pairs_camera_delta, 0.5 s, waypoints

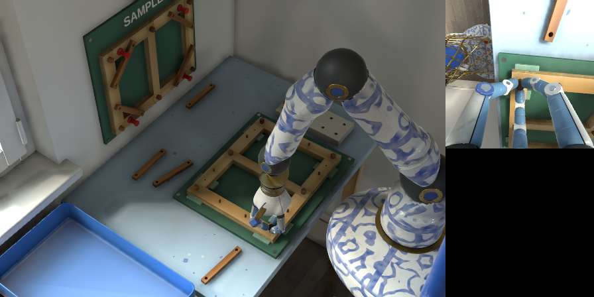R 123 197 1616, 2 69 72, -48 -62 62, 9, tips 0 -12 146, 10 6 146, -12 7 145. Base. Camera 1352, 0 -69 -72

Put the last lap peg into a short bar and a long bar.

position x=+0 y=+8 z=+8 rotation rx=+0.0 ry=-0.1 rz=+0.0 grip=-9 thumb thumb_x=+0 thumb_y=+12 thumb_z=-6 index index_x=-14 index_y=-9 index_z=-9 middle middle_x=+15 middle_y=-9 middle_z=-9 | base forward=+0 left=+0 turn_left=+0.0
